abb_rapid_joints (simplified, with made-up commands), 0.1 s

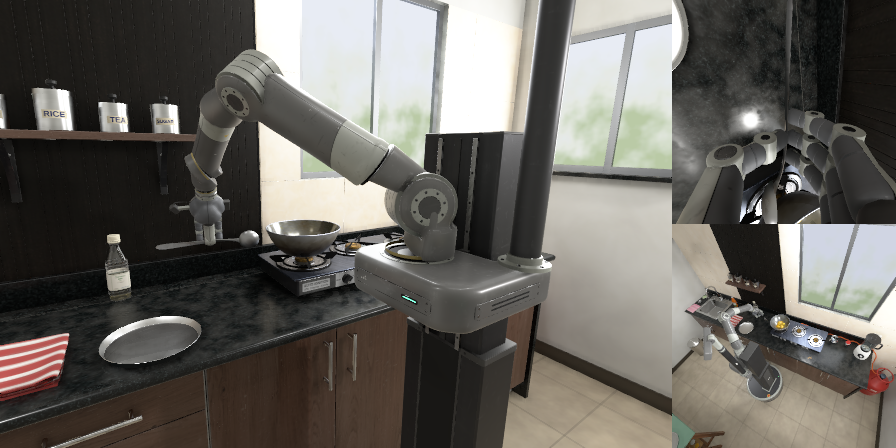R joints 29 53 -52 89 26 40 6, 303 -671 1047, -12 -46 -88, -19 -86 47, 0, tips 0 -7 171, 30 11 177, 0 12 177, -30 12 177. Torso joints 855. Base. Camera 585 495 1346, -54 -82 -21, -83 55 1
MoveAbsJ [29.1,53.1,-52.4,88.8,26.1,39.9,5.6], v10, fine, tool0;
g_MoveTo 0.0;
Set_thumb [0.0,-6.7,171.3];
Set_index [30.3,11.3,176.8];
Set_middle [0.0,12.1,177.1];
Set_ring [-30.3,11.5,176.5];
Set_torso [855.4];
Set_base [0.0,0.0,0.0];

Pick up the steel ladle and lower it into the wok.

MoveAbsJ [28.4,51.1,-58.9,84.8,20.7,53.6,11.3], v400, fine, tool0;
Set_thumb [0.0,7.0,164.9];
Set_index [30.3,-2.1,170.9];
Set_middle [0.0,-2.6,170.2];
Set_ring [-30.3,-1.2,170.8];
Set_base [0.2,-0.1,0.0];
